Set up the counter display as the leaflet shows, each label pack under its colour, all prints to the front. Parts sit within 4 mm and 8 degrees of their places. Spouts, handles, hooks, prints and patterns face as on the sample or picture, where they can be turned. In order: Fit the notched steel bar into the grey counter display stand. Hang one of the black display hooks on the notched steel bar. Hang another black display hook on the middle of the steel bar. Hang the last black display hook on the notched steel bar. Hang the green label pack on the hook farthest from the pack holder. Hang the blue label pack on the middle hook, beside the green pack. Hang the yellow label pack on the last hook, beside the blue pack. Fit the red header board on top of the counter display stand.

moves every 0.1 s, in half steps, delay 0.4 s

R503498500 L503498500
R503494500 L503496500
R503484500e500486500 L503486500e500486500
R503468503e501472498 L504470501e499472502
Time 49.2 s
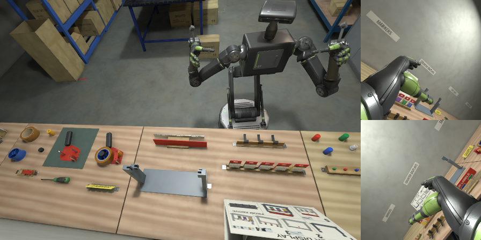C556 R514651454567482428427497432096t515488623i521606624m504606625r487607622l472604602e498737500 L648644423406489469467537587096t515512623i521394624m504394625r487393622l472396602e705732447

R503456503e500458500 L503456503e500458500
R503448500e496450502 L502450501e501450496
R503448500e496450502 L503450500e501450496
R503452500e497454500 L503452500e500454497
R502456501e500458500 L504456501e500458500
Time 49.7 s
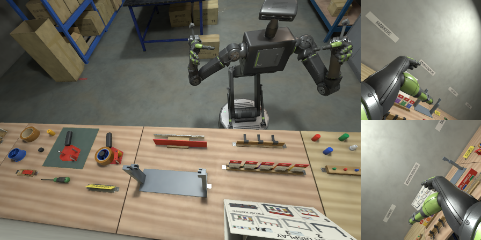C556 R514646454567482428427498432096t515488623i521606624m504606625r487607622l472604602e498733500 L648639423406489469467537587096t515512623i521394624m504394625r487393622l472396602e705728447

R503458503e501460498 L504460501e499462502
R504456501e500460500 L503458503e500460500
R504458501e500460500 L503460503e500460500
R502460501e500462500 L503460503e500462500
R502462501e503464500 L503462500e500464503
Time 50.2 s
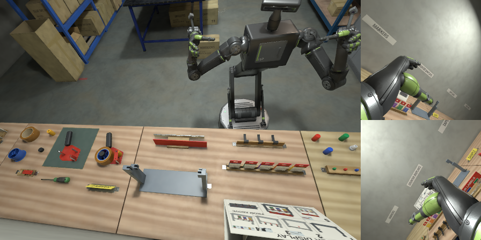C556 R514633454567483428427498432096t515488623i521606624m504606625r487607622l472604602e497720500 L648626423406489469467537587096t515512623i521394624m504394625r487393622l472396602e705715446

R503460503e503462500 L503460500e500464503
R504464501e506466500 L503466503e500468506
R504476501e507478498 L503476503e499480507
R503488503
hold
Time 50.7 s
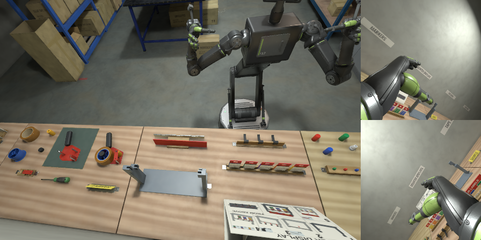C556 R514622454567482428427498432096t515488623i521606624m504606625r487607622l472604602e497709500 L648615423406489469467537587096t515512623i521394624m504394625r487393622l472396602e705704446

hold
R503496503
hold
hold
B502496498
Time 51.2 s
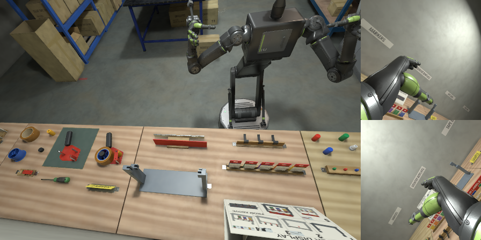C556 R514618454567482428427498432096t515488623i521606624m504606625r487607622l472604602e498704500 L648611422406489469467537587096t515512623i521394624m504394625r487393622l472396602e705700447

B506489496
B511481493
B515474490
B519468488
B522462486
B525456484
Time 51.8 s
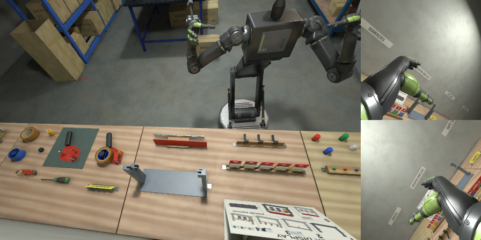C556 R513618454567483428426497432096t515488623i521606624m504606625r487607622l472604602e496704500 L647611422405489469467537587096t515512623i521394624m504394625r487393622l472396602e702699445

B527452482
B529448480
B531444479
B532442478
B533440477
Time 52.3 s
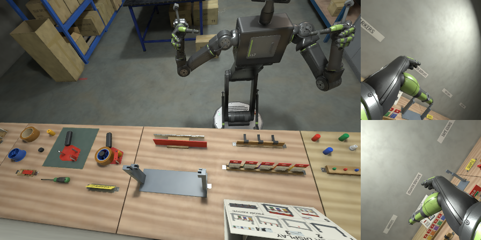C556 R490618448563483425423497436096t515488623i521606624m504606625r487607622l472604602e476704495 L623611410404489474472537589096t515512623i521394624m504394625r487393622l472396602e680699431

B534439477
B534440477
B533441478
B531443478
B530446479
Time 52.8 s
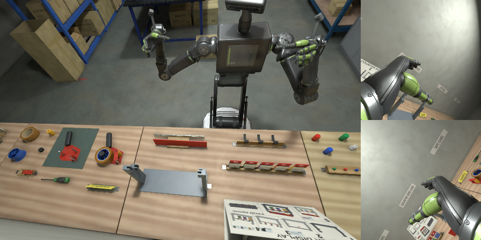C556 R453618442557483420418498443096t515488623i521606624m504606625r487607622l472604602e443704490 L582611393402489482479537591096t515512623i521394624m504394625r487393622l472396602e641699409

B528450481
L507498504 B526454483
B523459485
B520465487
B517471489
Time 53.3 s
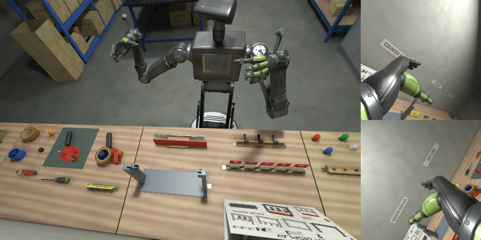C556 R414618439550482415414498450096t515488623i521606624m504606625r487607622l472604602e409704488 L538611379401489491487537592096t515512623i521394624m504394625r487393622l472396602e599699390

B513478491
B508485494
B504492497
hold
hold
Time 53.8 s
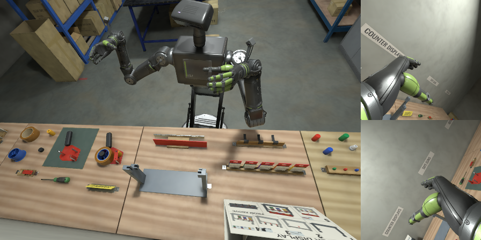C556 R388618439545482413411498455096t515488623i521606624m504606625r487607622l472604602e386704488 L509611372401489496492537593096t515512623i521394624m504394625r487393622l472396602e571699380

hold
hold
hold
hold
hold
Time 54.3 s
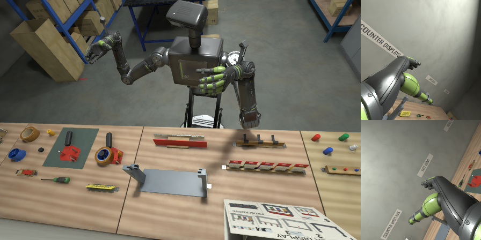C556 R384618440544483412410497456096t515488623i521606624m504606625r487607622l472604602e381704488 L504611371401489497493537593096t515512623i521394624m504394625r487393622l472396602e565700378

hold
hold
Lm500501500
R502498501 Li498500500m500515500r500508501l500501501
Li496500500m500547485r500538496l502520507
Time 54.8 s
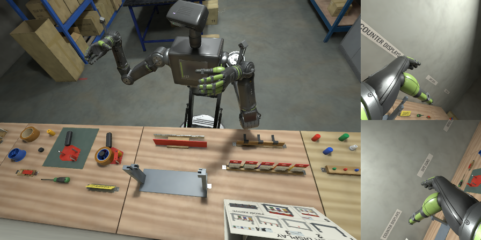C556 R383618439544482412410498456096t515488623i521606624m504606625r487607622l472604602e381704488 L503611371401489497493537593096t515512623i521394624m504394625r487393622l472396602e565699378

Li495500500m501555465r502563471l505552498
Lm502542453r502554450l507563471
Li498500500m502518464r502527451l505542452
Lr501505472
Ll500500482
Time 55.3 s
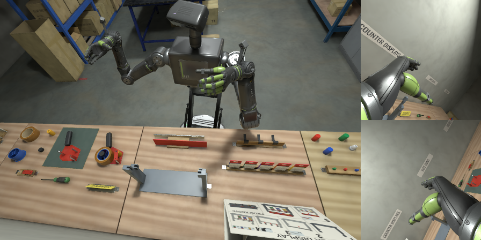C556 R383618439544482412410498456096t515488623i521606624m504606625r487607622l472604602e381704488 L503611371401489497493537593093t515512623i519394624m504414624r487406623l472400605e565699378

hold
Rm500499500 Lm500500499r500500499l501500498
Ri498500500m500485500r500492501l500499501
Ri496500500m500453485r500462496l502480507
Ri495500500m501445465r502437471l505448498
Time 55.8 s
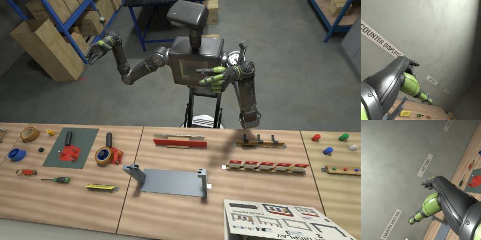C556 R383618439544482412410498456096t515488623i521606624m504606625r487607622l472604602e381704488 L503611371401489497493537593072t515512623i516395624m506456575r490460567l478461562e565699378

Rm502458453r502446450l507437471
Ri498500500m502482464r502473451l505458452
Rr501495472
Rm501498494l500500482
hold
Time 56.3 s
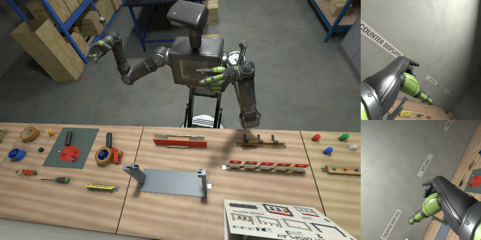C556 R383618439544482412410498456077t515488623i517605624m505554601r488553607l475566607e381704488 L503611371401489497493537593072t515512623i516395624m506456574r490460566l479462560e565699378

R508502497502498501500t500511501i500489501m500500499r500500499l501501498 L498506499500500497500t500489501i500511501
R515510489503496505500 L490518497501500493500t500488501
R524522475508494512500t500514501i500486501 L479534490503498487500t500486501i500514501
R533534462511490518500t500512500i500487500 L468552485507496480500t500488500i500513500
R540546450514486520500t500513500i500487500 L461566485507496474500t500487500i500513500
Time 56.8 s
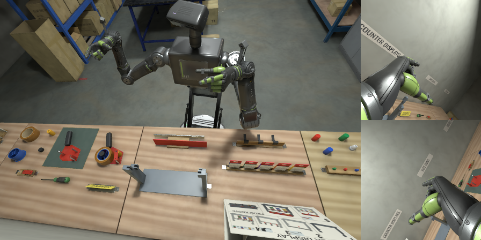C556 R383618439544483412410498455071t515488623i516605624m506543574r490540567l478538561e381704488 L503611371401489497493537593071t515512623i516395624m506456574r490460566l479462560e565699378

R547554443517484523500t500513500i500488500 L456578484508496470500t500487500i500512500
R548558438519482527500t500512500i500488500 L452584485507498467500t500488500i500512500
R549560437519482527500t500510500i500488500 L454586489507496467500t500490500i500512500
R546562437518484526500t500509500i500488500 L458590493509496468500t500491500i500512500
R543562437518484526500t500509500i500495500 L462590499506496468500t500491500i500505500
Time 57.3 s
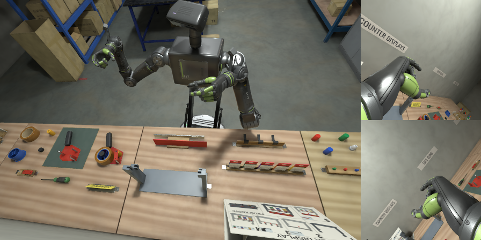C556 R391629429553498416416491447039t515509624i516582625m506544574r490540567l479539560e384708487 L494626367400508495498534594038t515491624i516418625m506456574r490460566l479462560e566702380

R543564437518484526500t500508500i499496500 L465592504506496468500t500492500i499504500
R543566437518484526500t501509498i501489497m500500499r500500499l500500499 L468594510509496468500t501491498i501511497m500500499r500500499l500499499
R544568440517484523500t500503500i500498500m500500501 L474594512509496468500t500498500i500502500m500500501
R545570444517486523500t500511497i501490497m500500499r500501499 L479596516507496467500t500490497i501510497m500500499
R549572449516486524500t499497501i499504501m500500501 L485596521507498467500t499503501i499496501m500500501
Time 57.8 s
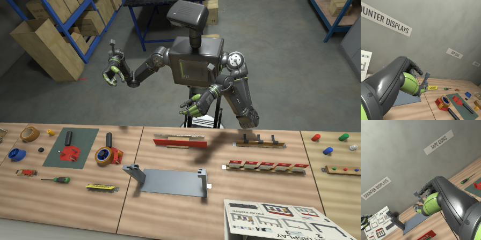C556 R403647411563527428429482431016t515524625i516567625m506544574r490540567l479539560e387712488 L481652365408538493504527596016t515475625i516432625m506456574r490460566l479462560e566706382

R552572452516486524500t499497501r500500501l500500501 L491596526507498467500t499502501r500500501
R555572455516486524500i499506502r500500501 L497596531509496465500i499494502e495510506
R558572460516486524500 L504594535509496465500
R560574467516486524500 L511590539507496464500
R560576473516484524500 L517588541507496464500
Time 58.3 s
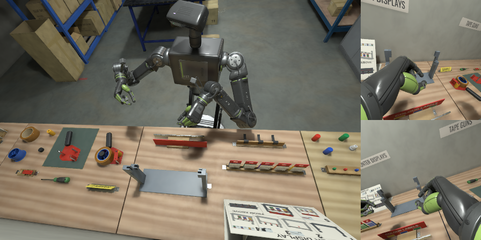C556 R415669395564552444445480419005t515532623i516561624m506544574r490541565l479539559e385710488 L475680369424565494508518598005t515468623i516439624m506456574r490460566l479461559e564711385

R559576480518484526500 L519586540509496468500
R560574488519484527500 L518584534507498474500e507518519
R562572498519484527500 L513582527506498481500e517518520
R560574507518484526500 L509578521503498487500
R553576512516486521500 L504566514
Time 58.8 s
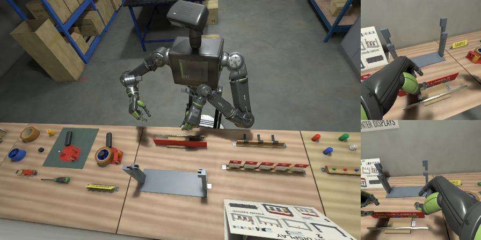C556 R430691386557574463462484409011t514528625i515565626m506544575r490540566l479539560e380704482 L478707379450587497508508599011t514472625i515435626m506456575r490460566l479461559e562715388

R546576513513488519500 L501552508501500498500
R538574511510490513500 L498538506501500498500
R529572509506494508500 L497524503
R520564507503498505500e522530514 L499512502
R513550506e518524516
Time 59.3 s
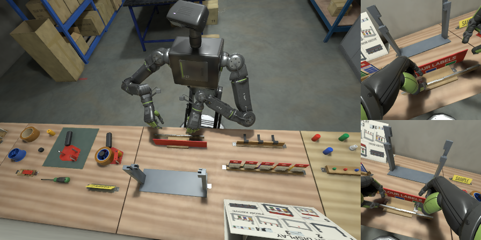C556 R445713387542590484478493403011t514528625i515565626m506544575r490540566l479539560e384708469 L480729385462593499507504600011t514472625i515435626m506456575r490460566l479461559e567721395

R509534502e511514515
R506522502e507508511
R503512503e505504507
R502504501
hold
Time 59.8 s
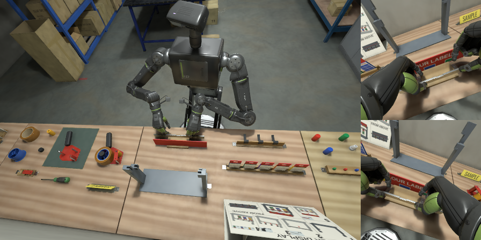C556 R450731389536593490483496402011t514528625i515565626m506544575r490540566l479539560e389715471 L480734385463593499507503600011t514472625i515435626m506456575r490460566l479461559e568723397

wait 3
R503496503 L503498503
L503496503
R503496503
hold
hold
R500508497502498501500 L498508499499498502500
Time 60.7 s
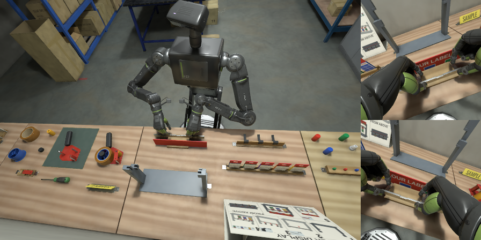C556 R451733389537593490482496402011t514528625i515565626m506544575r490540566l479539560e390716472 L480734385463593499507503600011t514472625i515435626m506456575r490460566l479461559e568723397

R498520493 L497520495
R497532492499498502500 L498532493499498502500e512502508
R495538496 L501536496
R497534500 L503532500
R499526502t501507500i501495500 L503526503t501493500i501505500
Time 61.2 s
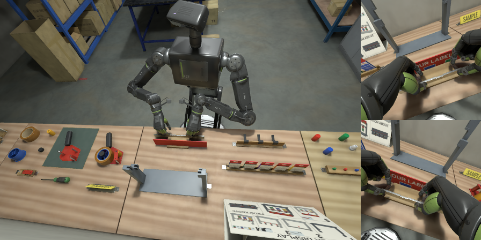C556 R450735388536593491483497401011t514528625i515565626m506544575r490540566l479539560e390716472 L479735385462593499506504600011t514472625i515435626m506456575r490460566l479461559e569723398

R502518501 L502518501
R502512501i500494500 L503512500i500506500
R502506501t500506500i500494500 Lt500494500i500505500
Ri500495500 Li500505500
Rt500505500i501494500 L502498501i501506500
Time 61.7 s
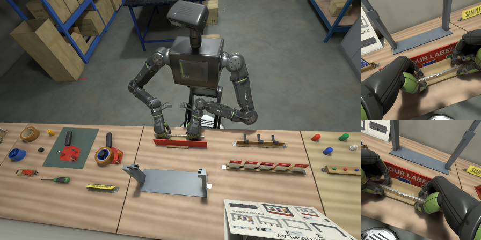C556 R449744387536593491484496401007t515531625i516563626m506544575r490540566l479539560e391718476 L479744384462592498506504600007t515469625i516437626m506456575r490460566l479461559e572724401

Rt500506500i501494500 Lt500501500i501506500
Rt501517493i503483493m500500498r500500498l500500498 Lt500496499i501504499
Rt504533482i507468481m500500497r500500497 L502498501t502478492i503517492m500500498r500499498l500500499
R502490501t507544471i510458469m500500497l501500497 L502490501t505462481i507532480m500500497r500500497l500500497
R502478501i510460470m500500497r500500497 L500480503t507453470i510540469m500500497
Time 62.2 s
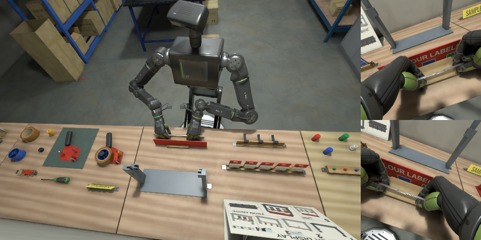C556 R449745387536593490484496401000t515537625i516556626m506544575r490540566l479539560e391718476 L479745384462592498506505600000t515463625i516444626m506456575r490460566l479461559e573725401

R502472501i510459471m500500497r500500497l501501497 L502474501t507455471i510540470m500500497r500500497
R502474501t507542473i510458470m500500497r500500497 L502474501t507456472i510541471m500500497r500500497l501499498
R502478501t506540475m500500497r500500497l500500498 L503478500t507458473i510543470m500500497l501499498
R502484501i510455468m500500497r500500497l500500498 L503484503t507460475i511545469m500500497r500500497l501499498
R502490501t506537477i511454468m500500497l500500498 L503490503
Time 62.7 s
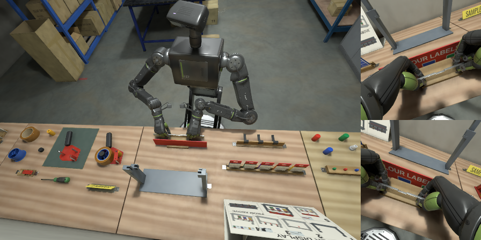C556 R449743387536593491484496401000t515541624i516555625m506544571r490540563l479539557e391718476 L479743384462592498506504600000t515460624i516446625m506456572r490460563l478461557e572725401

Ri511453467m500500497r500501497l500501498 Lt506463477i511547467m500500497r500499497l500500498
L502496501
Rm500500497l500501498 Lt506464477m500500497r500499498l500500498
R502494501 L502494501
R502482501m500501498r500501499l500501499 L502482501498500499500m500500497r500499498l500499499e493492489
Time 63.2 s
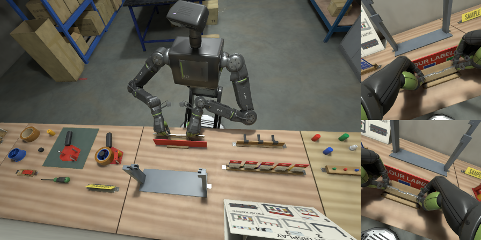C556 R449739387536593490484496401000t516544623i516558626m506544566r490540559l479540553e390717474 L479739384462592498506504600000t515455623i516442626m506456568r490460560l479459554e571724400

R502464501 L502466501e486490483
R502444501 L502446501e477488478
R501430498r499502499 L503430500m500499499r499498499l500499499e468484473
R500422487 L501422490e463476466
R498420475500498500500 L500420476e466470463
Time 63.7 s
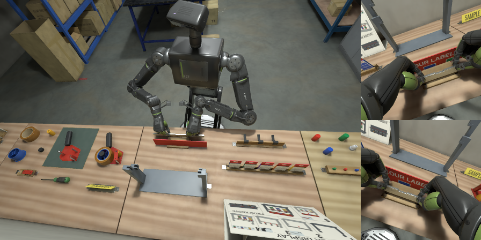C556 R449737387536593490484496401000t516544623i516558626m507545563r490541556l478542551e390716473 L479736384462593497506505600000t515455623i516442626m507456564r490459557l478459552e570723399

R497426455 L497424455e473464461
R497432436t505536478i511453466 L497432436t505464478i511548466e482460463
R497438426 L496438428e490460465
R495440422 L494440424499500502500e492458467
R494442424 L494440424
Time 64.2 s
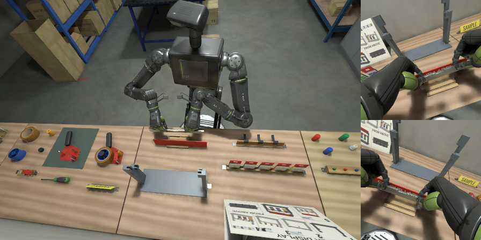C556 R449718383536593490484496401000t516544623i516558626m507545563r490543555l478542551e388712462 L479717380462593498505505600000t516455623i516442626m507455562r490457556l478458551e562718391

R496442425 L494440424
R496442425e529466433 L494440424
R494442424 L494442424
R494446421 L495446422
R494450421 L494450421
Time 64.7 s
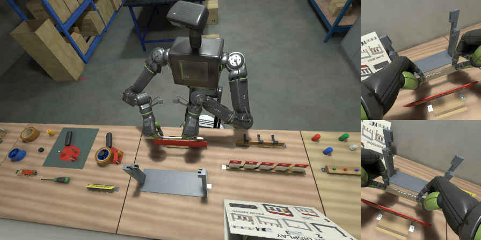C556 R447702362536593491484497401000t515544623i516557626m507545563r490543555l478542551e392704440 L476701359463593498505504600000t515455623i516442626m507455562r490457556l478458551e557706381

R494458421499502502500 L494458421
R493468423 L494466424
R494476427t506535479e539464457 L494474427
R495484432 L496482434t506465479i512548465
R496500449 L496498452
